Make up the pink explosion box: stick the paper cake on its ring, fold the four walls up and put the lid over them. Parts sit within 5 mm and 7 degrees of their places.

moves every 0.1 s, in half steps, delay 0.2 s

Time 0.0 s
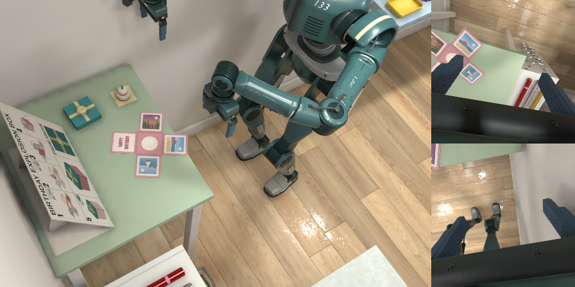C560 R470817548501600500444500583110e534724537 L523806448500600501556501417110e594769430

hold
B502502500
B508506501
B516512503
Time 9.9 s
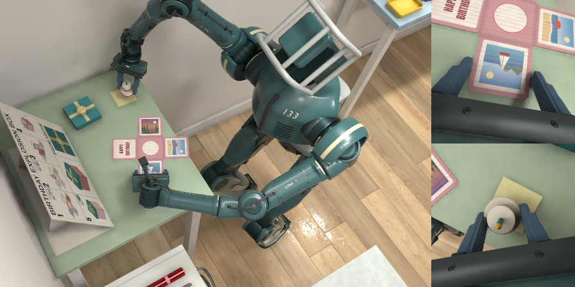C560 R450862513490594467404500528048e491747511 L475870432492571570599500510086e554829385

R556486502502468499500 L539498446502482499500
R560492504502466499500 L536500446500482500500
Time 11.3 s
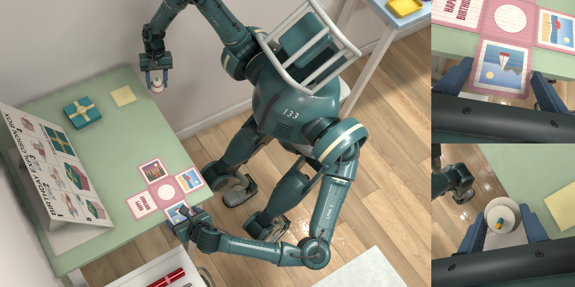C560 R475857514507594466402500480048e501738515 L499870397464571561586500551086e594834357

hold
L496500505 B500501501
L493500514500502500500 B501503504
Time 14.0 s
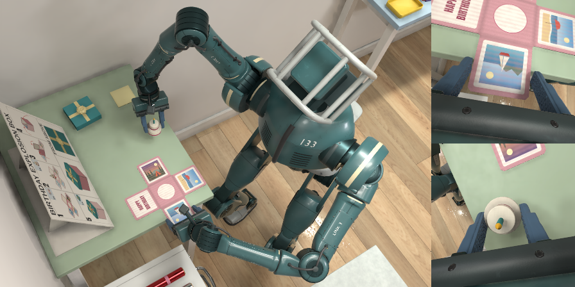C560 R475857468513594468408500462048e500738474 L499870398464571561586500551086e592836348

L486498548500506500500 B509511516
L483498554500506500500 B510512517
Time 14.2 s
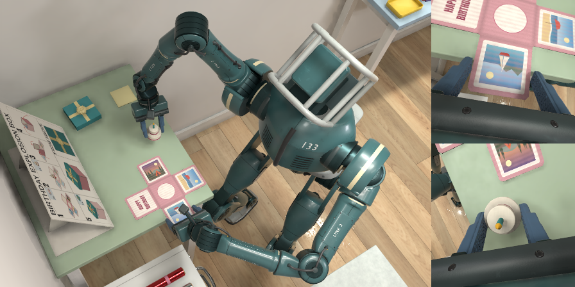C560 R475857463514594469408500460048e500738469 L499870398464571561586500551086e592836347

L483500551500506500500 B510512517
L483500554500508500500 B510512518
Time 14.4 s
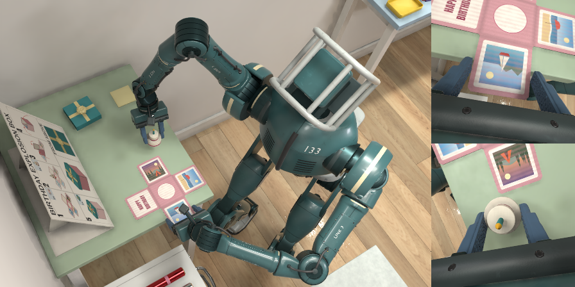C560 R475857455515594469410500457048e500738463 L499870397464571561586500551086e592836346

L483500554500508500500 B509511518
L485500550501506502500 B509511517
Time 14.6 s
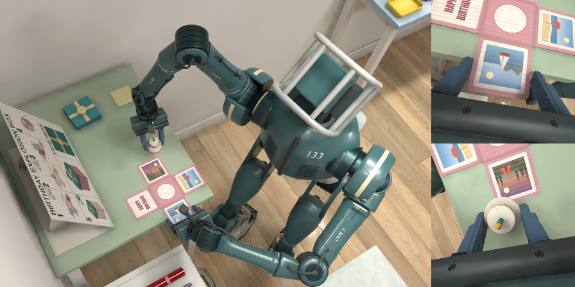C560 R476857448515594470411500454048e501738457 L499870397464571561586500551086e591836346

L486500548501506502500 B508511516
L487500542500506500500 B507510514
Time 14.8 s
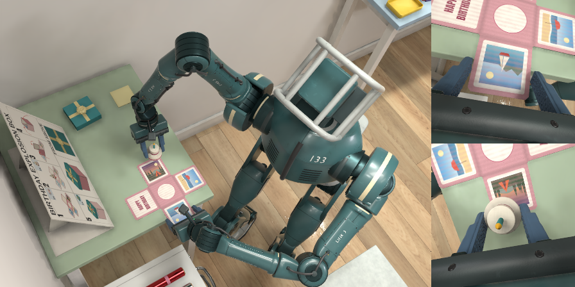C560 R477857442516594470412500452048e501738452 L499870397464570561586500551086e592836345

L488500536 B507508512
L489500531498504501500 B506506510
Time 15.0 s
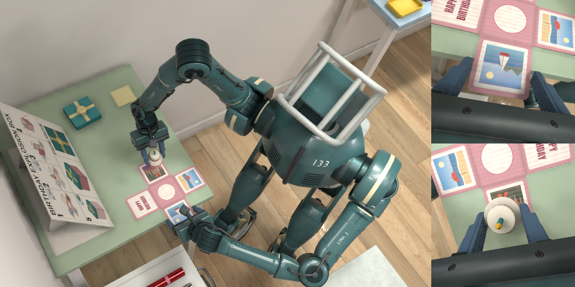C560 R477857438517594470413500451048e502738447 L499870397464570561586500551086e592836345

L493500522 B504505507
L495498515500502500500 B503504505
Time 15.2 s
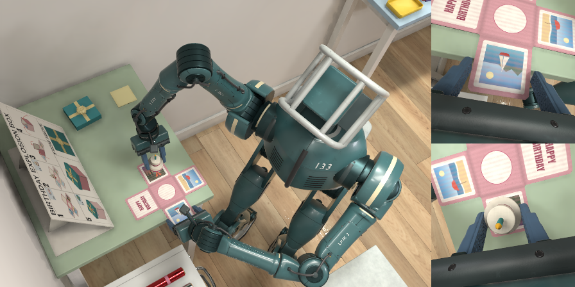C560 R478857433517594471414500449048e502738443 L499870397464571561586500551086e592836344

hold
L499500503
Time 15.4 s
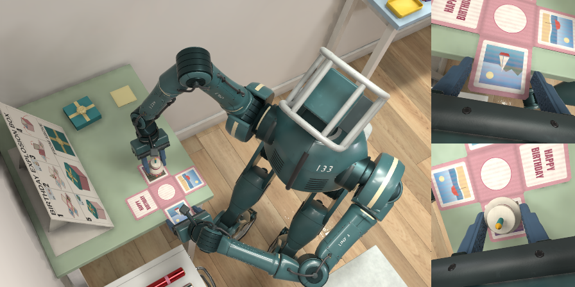C560 R478857432517594471414500448048e503738442 L499870397464571561586500551086e592836344

hold
hold
